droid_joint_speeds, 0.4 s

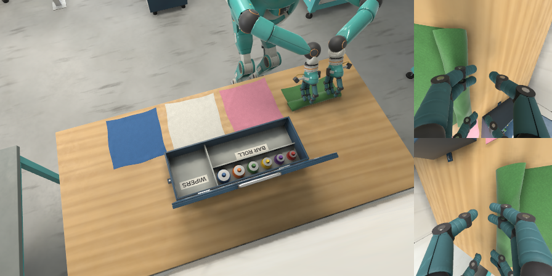R joints 137 45 -104 82 -99 60 72, 703 -62 75, 56 -2 -83, -83 0 -56, 19, tips 0 -18 146, 12 19 146, -12 16 147. L joints 125 48 -85 83 -111 70 69, 703 65 74, 58 0 -82, 82 -1 58, 22, tips 0 20 145, 12 -19 147, -12 -20 146. Torso joints 343. Base. Camera 1204 -707 1180, -38 10 -92, 29 96 -2

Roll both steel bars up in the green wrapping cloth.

[-0.01, 0.05, -0.16, 0.37, -0.92, -0.11, 0.79, 0.98, 0.000, 0.018, 0.000, 0.000, -0.014, 0.000, 0.000, -0.017, 0.000, -0.04, 0.08, -0.21, 0.37, -0.82, -0.18, 0.65, 0.94, 0.000, -0.015, 0.000, 0.000, 0.014, 0.000, 0.000, 0.014, 0.000, -0.006, 0.000, 0.000, 0.000]
